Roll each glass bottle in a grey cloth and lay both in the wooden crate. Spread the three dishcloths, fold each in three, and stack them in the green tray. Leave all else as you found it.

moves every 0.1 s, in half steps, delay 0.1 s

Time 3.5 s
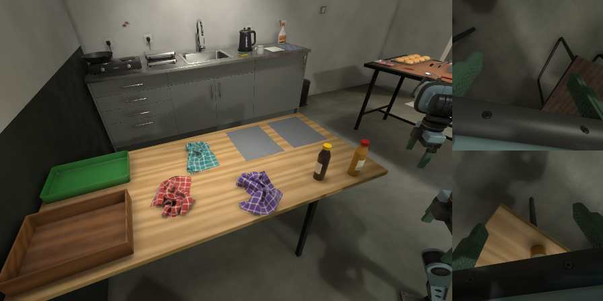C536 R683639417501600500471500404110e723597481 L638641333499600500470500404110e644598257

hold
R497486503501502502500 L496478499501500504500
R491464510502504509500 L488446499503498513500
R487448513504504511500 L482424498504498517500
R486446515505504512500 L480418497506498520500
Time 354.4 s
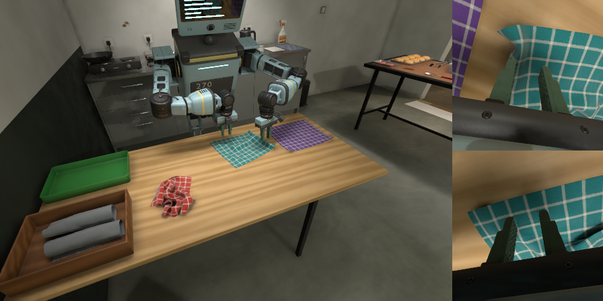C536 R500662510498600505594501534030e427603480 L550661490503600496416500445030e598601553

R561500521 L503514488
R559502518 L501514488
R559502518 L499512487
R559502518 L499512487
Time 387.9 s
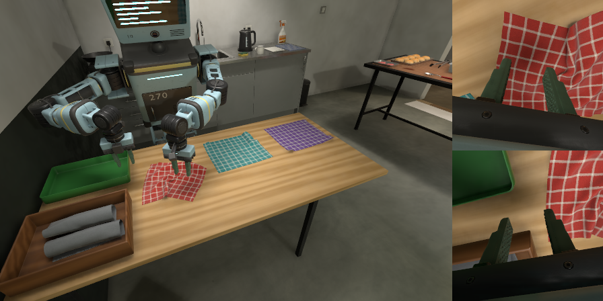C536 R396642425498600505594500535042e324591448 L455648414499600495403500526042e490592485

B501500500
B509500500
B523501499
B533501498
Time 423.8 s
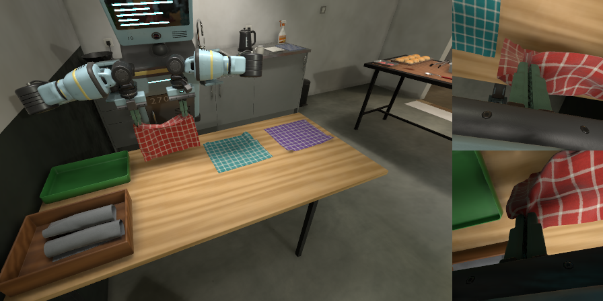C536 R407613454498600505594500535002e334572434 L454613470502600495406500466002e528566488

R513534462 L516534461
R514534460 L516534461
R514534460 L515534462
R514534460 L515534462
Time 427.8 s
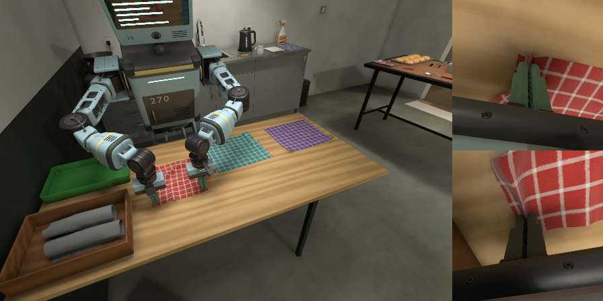C536 R427672400498600505594500534002e360601431 L473671415502600495406500466002e515599480

hold
R500502500 L500502500
hold
R500504500500500502510 L500502500500498500510
R496502499500500502507 L504502501500498500507
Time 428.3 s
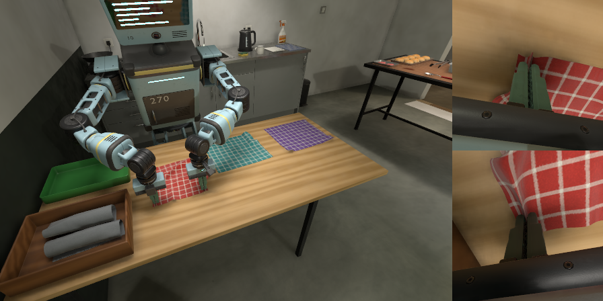C536 R427672400498600505594500534004e360601431 L473671415502600495406500466002e515599480

R492500498500500500506 L507502504500500500512
R489502495 L509500504
R491502496500500500508 L510500502500500500510
R491502496 L512500503
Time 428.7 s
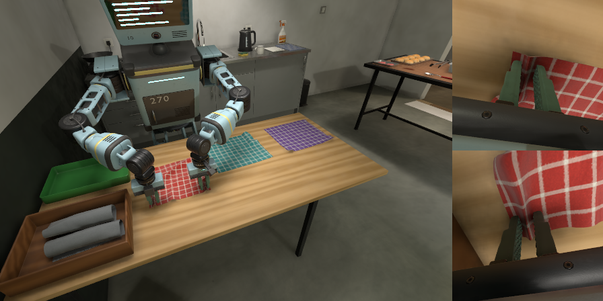C536 R425672399498600505594500534023e359601431 L475672416502600495406500466024e516599481

R490502498500500500509 L509500504500500500508
R488502497 L509502504
R491502496500500500508 L510502502500500500509
R489502495 L510502502
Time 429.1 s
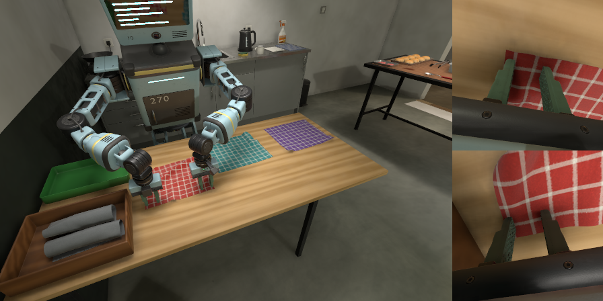C536 R423672399498600505594500534040e357601431 L477672417502600495406500466040e518599482

R491502496 L510502502
hold
hold
R498504500
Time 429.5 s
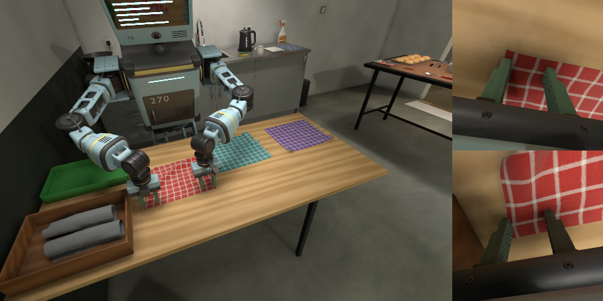C536 R422672398498600505594500534042e356601431 L478672417502600495406500466042e519599483

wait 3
R498482500 L501482502
R498462501 L501464502
R499448504 L499452504
R496450507500502500500 L496456509500502500500
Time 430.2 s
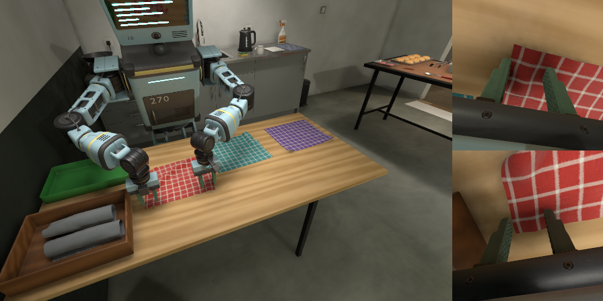C536 R422668398498600505594500534042e355599430 L479668417502600495406500466042e520597483

R495454511500512500500 L495456511500512500500
R494456517500522500500 L494458517500522500500
R493458521500526500500 L493458521500526500500
R492458525500528500500 L490458524500528500500
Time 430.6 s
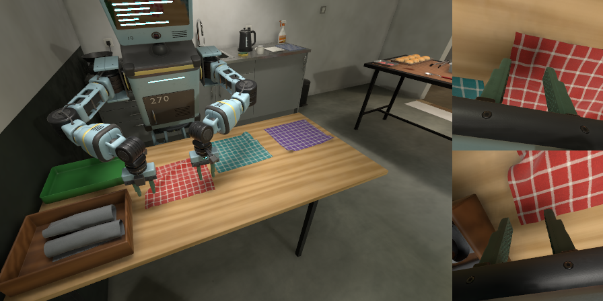C536 R421658401499600505596500526042e351595430 L478658420502600495403500474042e524592484

R492458525500528500500 L490458524502528500500
R492458525502528500500 L490458524502528500500
R492460525502528500500 L490460524500528500500
R492460525500528500500 L490460524500528502500
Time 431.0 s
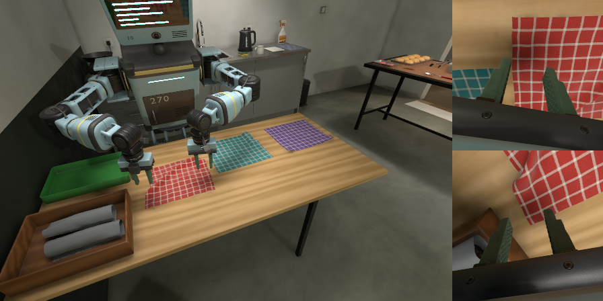C536 R419649406499600505600500506042e347591430 L476649425501600495400500494042e527588485

R494460525500528500500 L492460525500528500500
R492464525500528500500 L490464524500528500500
R494468523500530500500 L491468522500530500500
R494472523502532500500 L491472522502532500500
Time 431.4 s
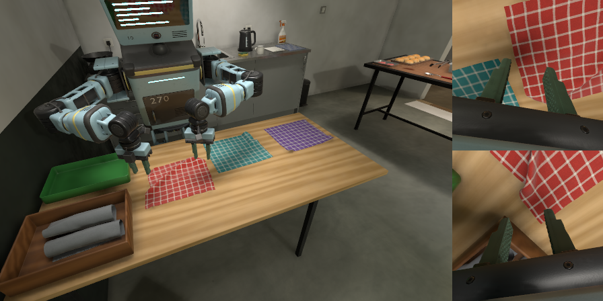C536 R417640411500600505599500484042e343588431 L474641430499600494401500516042e530583487

R494474523502532500500 L489474522502532500500
R494476523500532498500 L489476520500532500500
R495478521500532498500 L491478520500532500500
R495478521500532500500 L491478522500532500500
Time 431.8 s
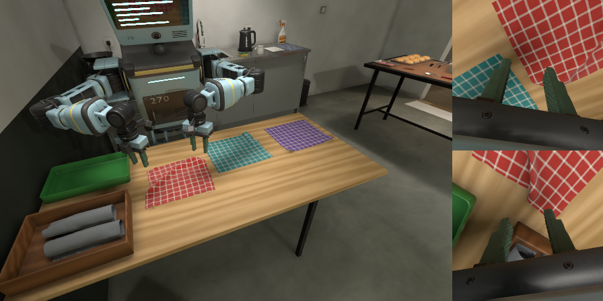C536 R416635416502600505592500461042e340586432 L471635435498600495408500539042e531581488

R497476522500532500500e491482502 L489476522500532500500
R496476524500532500500 L489476520500532500500
R494478523500532500500 L491478520500532500500e501484502
R495480521500530500500 L491480520502530500500e501484502
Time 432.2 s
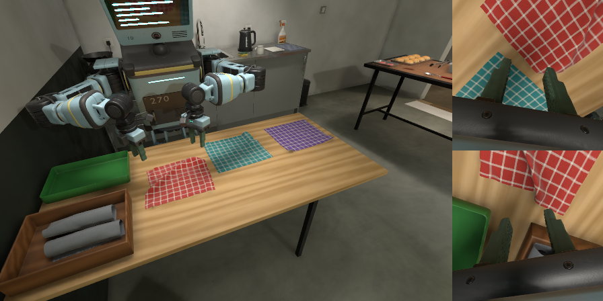C536 R415630421503600504580500440042e337583432 L469630440497600495420501560042e532579489

R497486512502518500500 L493486513500518500500
hold
R500500500
R500502500500500500500 L500502498502500500500
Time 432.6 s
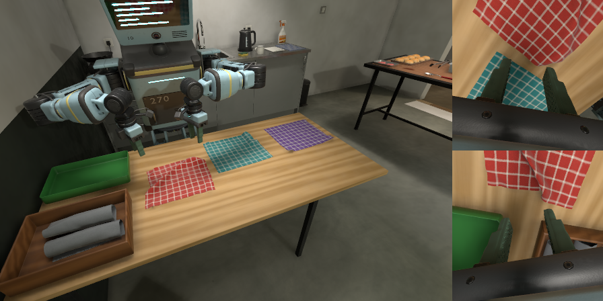C536 R414627424503600504571501429042e336582433 L468627443497600496429501571042e533576490

R500500500
L500500500
R500502502500502500488 L500504502500498500483
R492514515500508500500 L492530508500492500500
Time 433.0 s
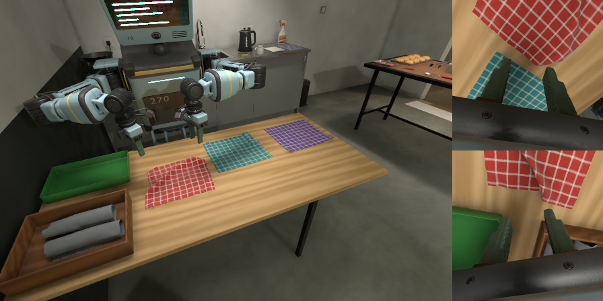C536 R414627424503600504571501429042e336582433 L468627442497600497429500571042e533577489

R485528529500514500500 L482560514500486500500
R481536537500516500500 L477574519500484500500
R481536537500516500500 L477572519500484500500
R483534535500518500500 L477574517500482500500
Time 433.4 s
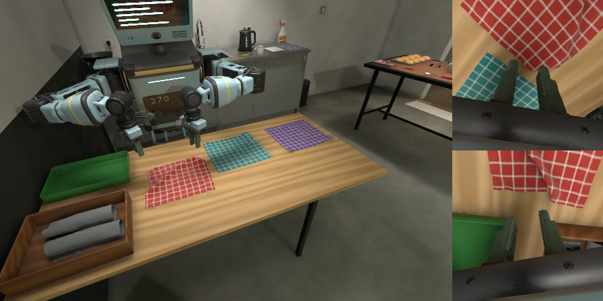C536 R411632429503600504564501423030e333584434 L465637445497600496424500565025e532582489

R483536537500518500500 L477574517500482500500
R481536537500516500500 L477572519500482500500
R481536535500518500500 L479572518500484500500
R485538527500520500500 L486566509500490500500
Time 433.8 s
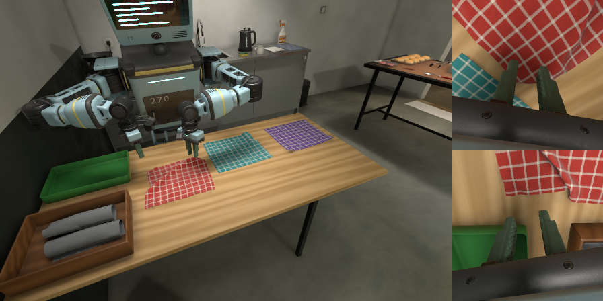C536 R408639437504600503554500416030e328588436 L460653449497600496416500554025e529591487

R486544523500522500500 L491560502e490528498
R485546519500522500500 L494558499e490524498
R488544518500522500500 L494554499
R491526512 L497532497
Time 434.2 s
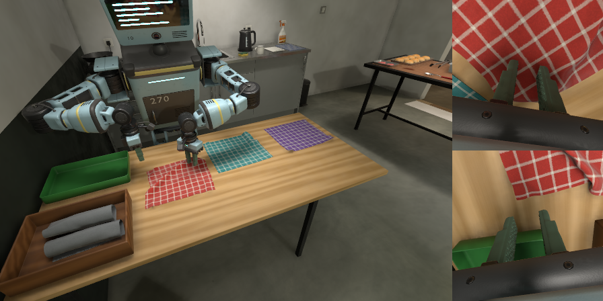C536 R404648442504600502540500408030e325593438 L457667450498600496413500550025e527598487

R497508505500504500500 L500510500
hold
hold
hold
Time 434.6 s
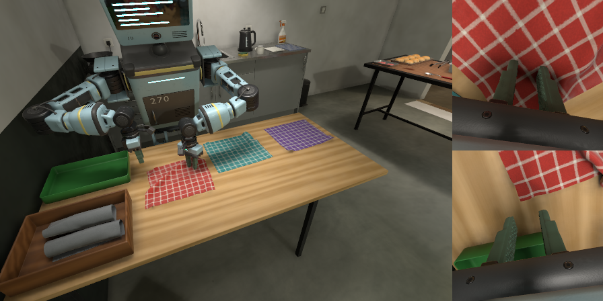C536 R403652444504600502534500406030e324594439 L457671450498600496414500550025e526600487

L500502500
hold
L500502500
L499502498
L495504486
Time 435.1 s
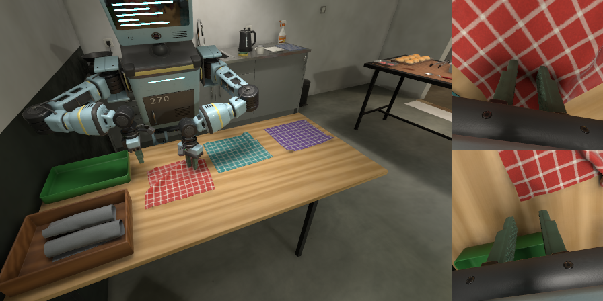C536 R403652444504600502534500406030e324594439 L457672450498600496414500550025e526600487

L491504477
L490504473
L490502471
L490502471
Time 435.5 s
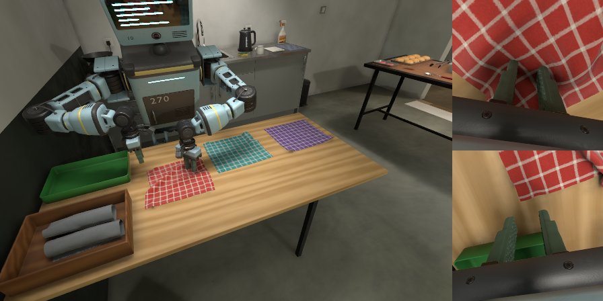C536 R403651444504600502534500406030e324594439 L455672445498600496414500550025e523600485

L490502471
L490500473
L490500471
L490502471
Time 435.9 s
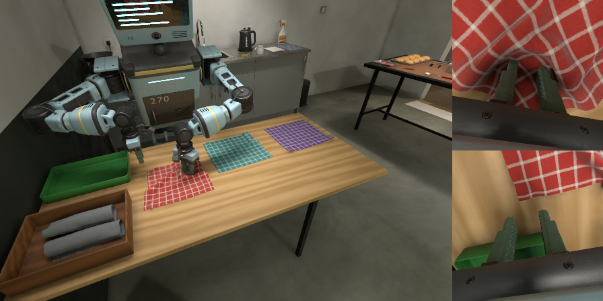C536 R403652444504600502534500406030e324594439 L453672439498600496414500550025e519601483

L489502471
L490500473
L490502473
L490502471
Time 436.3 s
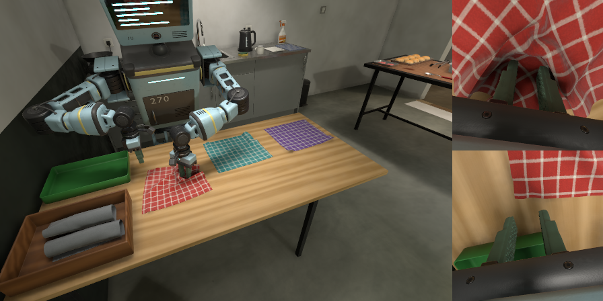C536 R403651444504600502534500406030e324594439 L451672433498600496414500550025e514601480

L490500473
L494500484
L497502495498500501500
hold
